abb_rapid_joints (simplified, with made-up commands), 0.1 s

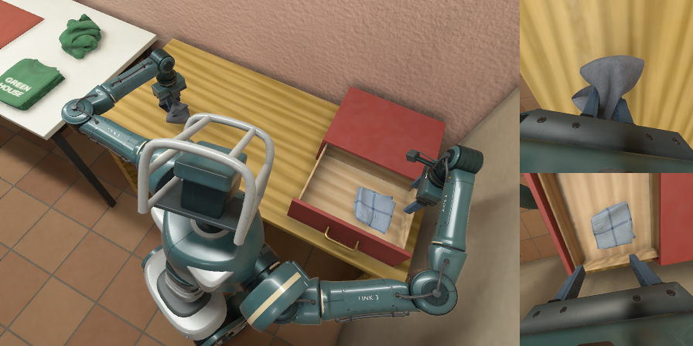R joints 112 41 -91 72 -74 107 -79, 524 -267 1023, -3 7 -100, 92 38 0, 80. L joints 80 116 -74 112 97 -95 -92, 231 551 885, 0 -1 -100, 100 2 0, 22. Torso joints 266. Base. Camera -94 -246 1801, 36 35 -86, 76 -65 6
T_ROB_R: MoveAbsJ [112.0,41.0,-90.7,71.8,-73.9,107.2,-78.7], v10, fine, tool0;
T_ROB_R: g_MoveTo 79.8;
T_ROB_L: MoveAbsJ [79.9,116.0,-74.2,111.8,97.2,-94.7,-91.9], v10, fine, tool0;
T_ROB_L: g_MoveTo 22.1;
Set_torso [265.6];
Set_base [0.0,0.0,0.0];

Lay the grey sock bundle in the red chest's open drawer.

T_ROB_L: g_MoveTo 25.1;
